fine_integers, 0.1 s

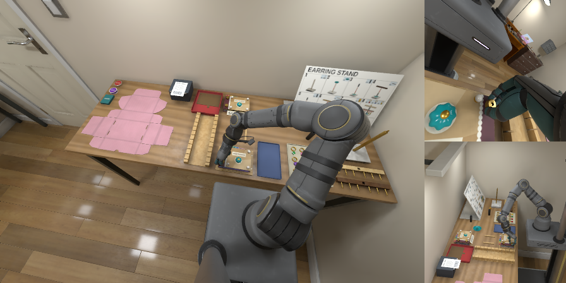R 294 168 43, 1 0 -100, -85 52 0, 14, tips 12 26 105, 19 52 106, 3 52 105. Base. Head 9 60. Camera 6 170 709, 50 8 -86, 16 -99 0
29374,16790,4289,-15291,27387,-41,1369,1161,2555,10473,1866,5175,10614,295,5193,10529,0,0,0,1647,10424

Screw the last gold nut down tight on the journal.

29475,16743,4352,-5538,30855,57,0,1460,4249,9976,1694,3993,10217,399,4707,10322,-2,10,0,1645,10423
